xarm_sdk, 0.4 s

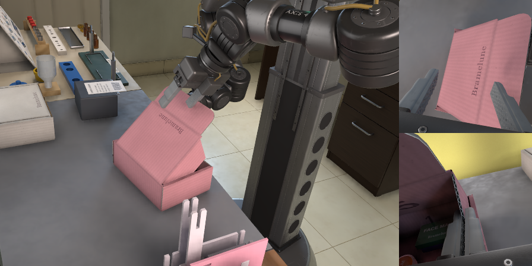R 399 -90 102, 99 -4 -16, -5 -100 -5, 2. L 426 35 227, 23 -47 -85, -96 0 -27, 70. Base. Camera 960 670 668, -59 -61 -53, -76 64 10
right.set_servo_cartesian([399.2, -89.9, 101.7, -162.0, -80.1, -20.4])
right.set_gripper_position(16)
left.set_servo_cartesian([425.8, 34.7, 226.9, -162.7, -26.7, -98.1])
left.set_gripper_position(541)
base.move(0.0, 0.0, 0.0)

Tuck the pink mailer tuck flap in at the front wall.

right.set_servo_cartesian([398.5, -88.8, 102.4, -160.5, -80.4, -21.8])
right.set_gripper_position(0)
left.set_servo_cartesian([425.1, 36.3, 227.1, -162.7, -26.9, -98.0])
